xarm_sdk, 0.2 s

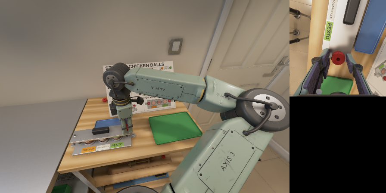R 547 20 86, 0 1 -100, 97 22 0, 40. Base. Camera 242 -15 476, 79 -13 -60, -17 -99 0
arm.set_servo_cartesian([546.7, 20.3, 86.4, 179.9, -0.4, 102.9])
arm.set_gripper_position(280)
base.move(0.0, 0.0, 0.0)

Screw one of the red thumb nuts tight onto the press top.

arm.set_servo_cartesian([546.7, 20.3, 86.4, 179.9, -0.4, 104.9])
arm.set_gripper_position(322)
